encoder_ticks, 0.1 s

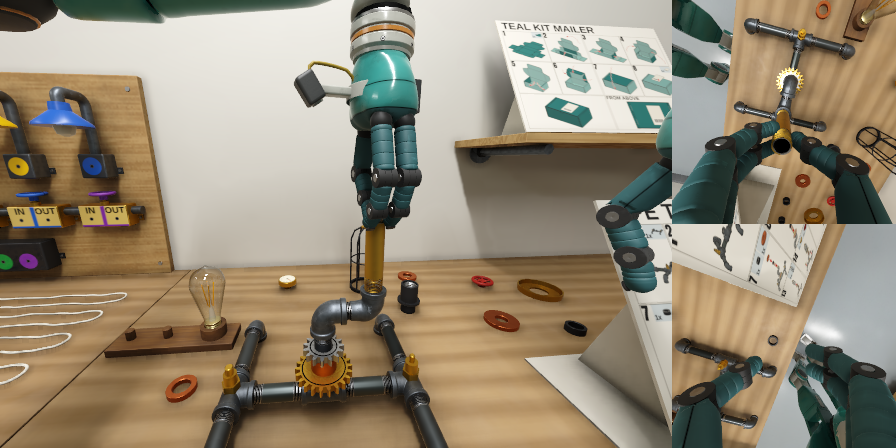R joints 90 66 -72 112 -82 88 23, 416 -190 223, 0 0 -100, -75 -67 0, 47, tips 0 -32 145, 12 31 147, -12 31 146. L joints 96 39 -67 86 96 -98 -82, 470 49 257, -3 0 -100, 87 50 -3, 10, tips 0 14 145, 12 -13 147, -12 -13 146. Torso joints 487. Base. Head 14 15. Camera 199 23 314, 94 24 -25, 25 -97 0
3068,2798,1230,3320,1115,3051,2314,47,0,-32,145,12,31,147,-12,31,146,3140,2487,1287,3025,3143,939,1114,10,0,14,145,12,-13,147,-12,-13,146,487,0,0,2048,2211,2214

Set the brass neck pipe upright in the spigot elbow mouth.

3067,2797,1230,3320,1115,3050,2314,46,0,-32,145,12,31,147,-12,31,146,3140,2480,1289,3022,3135,930,829,0,0,-9,132,12,8,137,-12,5,137,487,0,0,2048,2211,2214
